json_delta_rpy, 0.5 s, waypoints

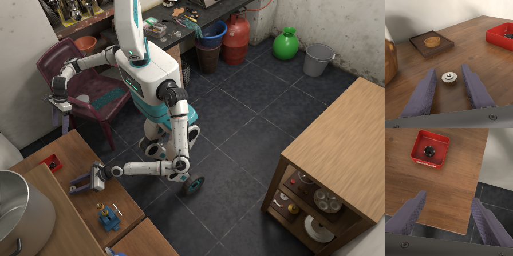R 539 -158 977, 45 7 -89, 17 -99 0, 82. L 645 132 868, 84 -44 -31, -46 -89 0, 46. Base. Camera 516 990 2040, -36 -50 -79, -77 64 -5

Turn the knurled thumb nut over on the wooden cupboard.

{"right": {"position": {"x": 0.1, "y": -0.2, "z": -0.2}, "rotation": {"roll": -0.1, "pitch": 0.1, "yaw": -0.1}}, "left": {"position": {"x": 0.0, "y": 0.4, "z": -1.9}, "rotation": {"roll": -0.1, "pitch": 0.1, "yaw": 0.0}, "grip": 0.00}}
